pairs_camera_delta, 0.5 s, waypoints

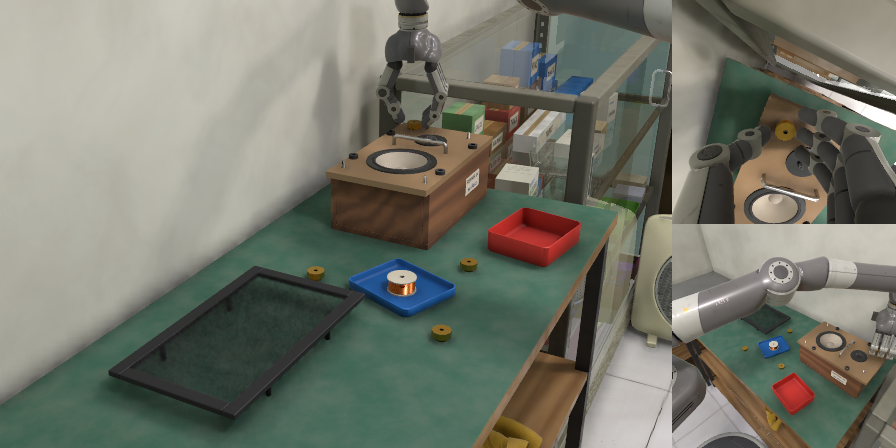R 160 -228 1784, 4 91 41, 99 2 -15, 33, tips 0 -29 176, 30 27 178, 0 27 178, -30 27 178. Base. Camera 683, -1 -91 -41

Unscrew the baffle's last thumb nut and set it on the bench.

position x=+1 y=+5 z=+4 rotation rx=+0.4 ry=+45.5 rz=+20.5 grip=+1 thumb thumb_x=+0 thumb_y=+0 thumb_z=+0 index index_x=+0 index_y=+0 index_z=+0 middle middle_x=+0 middle_y=+0 middle_z=+0 ring ring_x=+0 ring_y=+0 ring_z=+0 | base forward=+0 left=+0 turn_left=+0.0
